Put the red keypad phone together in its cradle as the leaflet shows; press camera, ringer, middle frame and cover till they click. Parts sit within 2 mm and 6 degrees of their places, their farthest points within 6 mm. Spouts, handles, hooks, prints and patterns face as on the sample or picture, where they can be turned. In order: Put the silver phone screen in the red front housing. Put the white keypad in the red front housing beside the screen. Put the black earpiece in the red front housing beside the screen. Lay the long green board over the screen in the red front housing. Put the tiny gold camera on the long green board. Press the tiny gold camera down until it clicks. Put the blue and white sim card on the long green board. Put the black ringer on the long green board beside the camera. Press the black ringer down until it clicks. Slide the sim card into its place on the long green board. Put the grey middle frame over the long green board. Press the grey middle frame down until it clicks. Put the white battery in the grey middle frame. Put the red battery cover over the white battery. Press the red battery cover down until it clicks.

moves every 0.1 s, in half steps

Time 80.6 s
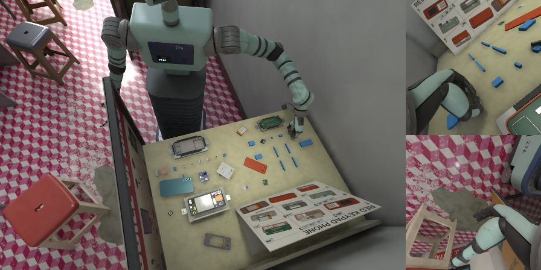C565 R352822406446527420550587496081t513490603i518589604m503590605e392722457 L628732364487599496470500595001t515471591i516453592m505463562e602684456

Lt500502500i500501500
Lt500499498i500502498m500500499
Lt500497498i501503498m500500497
Lt500495498i501504498
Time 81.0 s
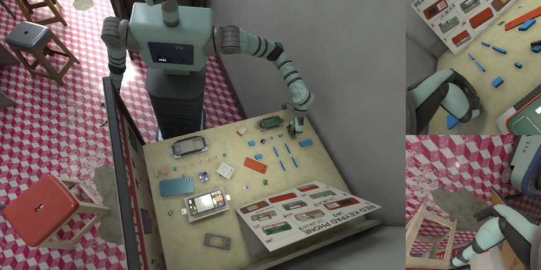C565 R352822406446527420550587496081t513490603i518589604m503590605e392722457 L628732364487599496470500595001t515472590i516453591m505463560e602684456

Lm500500497
Lm500500497
hold
L498496499m500500497
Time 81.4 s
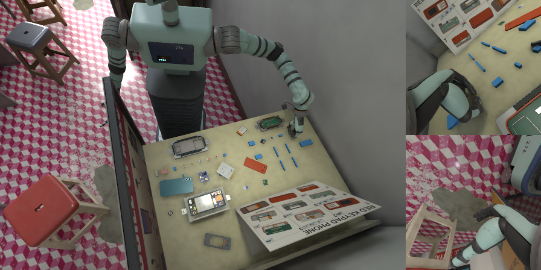C565 R352822406446527420550587496081t513490603i518589604m503590605e392722457 L628732364487599496470500595001t515472590i516453592m505463557e602684456

L498490499
L497480501
L495464507m500499498
L487452516
